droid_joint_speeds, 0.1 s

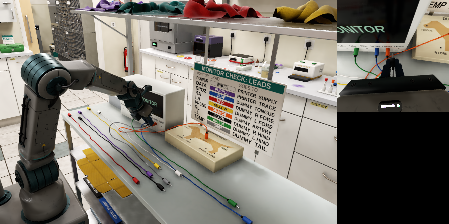R joints 81 21 94 122 -40 29 25, 542 28 939, 55 12 -82, 22 -98 0, 12. Torso joints 352. Base. Camera -20 -827 1437, 56 72 -40, 79 -61 1

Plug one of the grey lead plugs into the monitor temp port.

[-0.51, -0.12, -0.66, 0.03, -0.08, -0.23, 0.32, 1.00, 0.000, 0.000, 0.000, 0.00]
